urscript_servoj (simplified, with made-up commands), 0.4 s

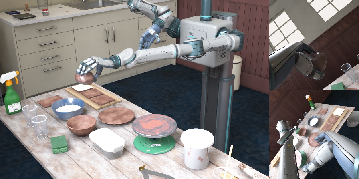R joints 138 49 74 133 56 84 -23, 479 -24 343, 57 70 -44, 45 -71 -54, 93, tips 15 -10 122, 21 103 119, 4 105 123, -13 105 119, -28 101 98. L joints 94 -4 75 24 -153 -15 87, 875 -27 289, 73 -18 -65, -64 15 -76, 68, tips 17 -2 123, 22 -85 123, 4 -86 123, -13 -79 119, -27 -78 107. Torso joints 713. Camera 1661 1198 840, -61 -69 -40, -74 67 -3
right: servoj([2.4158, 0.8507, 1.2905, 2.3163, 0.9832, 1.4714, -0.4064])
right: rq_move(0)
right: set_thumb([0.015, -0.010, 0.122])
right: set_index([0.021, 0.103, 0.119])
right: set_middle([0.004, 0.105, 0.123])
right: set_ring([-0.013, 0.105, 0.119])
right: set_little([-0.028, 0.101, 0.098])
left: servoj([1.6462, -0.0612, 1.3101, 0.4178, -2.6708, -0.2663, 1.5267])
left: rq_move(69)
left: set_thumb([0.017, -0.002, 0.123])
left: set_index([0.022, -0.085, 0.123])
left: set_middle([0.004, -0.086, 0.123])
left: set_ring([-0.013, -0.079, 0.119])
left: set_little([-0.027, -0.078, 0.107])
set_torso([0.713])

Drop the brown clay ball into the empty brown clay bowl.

right: servoj([2.4220, 0.8517, 1.2965, 2.3111, 0.9933, 1.4765, -0.4164])
left: servoj([1.6545, -0.0578, 1.3110, 0.4274, -2.6500, -0.2746, 1.5118])
left: rq_move(109)
left: set_thumb([0.015, -0.022, 0.121])
left: set_index([0.021, -0.071, 0.123])
left: set_middle([0.004, -0.080, 0.122])
left: set_ring([-0.013, -0.075, 0.119])
left: set_little([-0.027, -0.077, 0.107])
set_torso([0.685])
